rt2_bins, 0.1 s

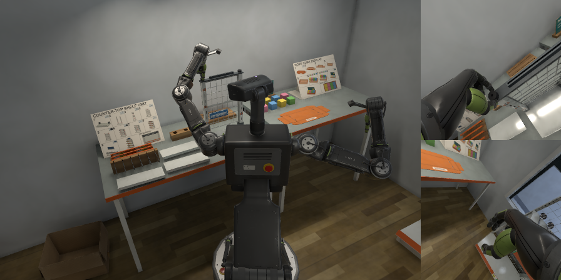R 290 -582 1006, 7 -5 -100, 86 -50 8, 42, tips 15 18 124, 24 75 125, 6 75 125, -10 40 66, -21 39 59. L 596 313 1193, 0 0 -100, -91 -42 -1, 9, tips 14 -30 124, 17 -64 126, 6 -44 69, -10 -42 61, -21 -41 56. Base. Camera -1066 41 1798, 84 13 -53, 11 -99 -7

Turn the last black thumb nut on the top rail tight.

0 128 128 128 128 128 128 143 128 128 128 128 128 128 128 128 128 128 128 128 128 128 128 128 128 128 128 128 128 255 127 127 128 128 129 128 128 128 128 128 128 128 128 128 128 128 128 128
